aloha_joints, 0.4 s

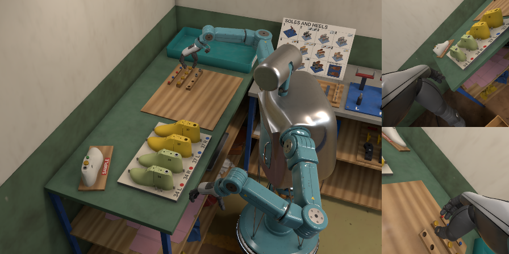R joints 96 102 -78 97 87 -60 8, 434 -596 984, 1 1 -100, 98 -20 1, 29, tips 16 25 124, 24 69 125, 6 69 125. L joints 32 79 -3 121 89 -74 4, 449 350 997, 0 0 -100, -87 50 0, 96, tips 15 12 123, 21 -106 124, 4 -106 125. Torso joints 236. Base. Camera 570 1283 2246, -5 -74 -67, -100 10 -3
[0.562, 1.387, -0.052, 2.120, 1.550, -1.291, 0.068, 1.00, 0.015, 0.012, 0.123, 0.021, -0.106, 0.124, 0.004, -0.106, 0.125, 1.683, 1.777, -1.365, 1.698, 1.522, -1.049, 0.146, 0.30, 0.016, 0.025, 0.124, 0.024, 0.069, 0.125, 0.006, 0.069, 0.125, 0.236, 0.000, 0.000, 0.000]

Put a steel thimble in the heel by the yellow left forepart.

[0.564, 1.386, -0.054, 2.120, 1.549, -1.292, 0.069, 1.00, 0.015, 0.012, 0.123, 0.021, -0.106, 0.124, 0.004, -0.106, 0.125, 1.625, 1.826, -1.417, 1.494, 1.537, -0.951, 0.113, 0.30, 0.016, 0.025, 0.124, 0.024, 0.069, 0.125, 0.006, 0.068, 0.125, 0.236, 0.000, 0.000, 0.000]
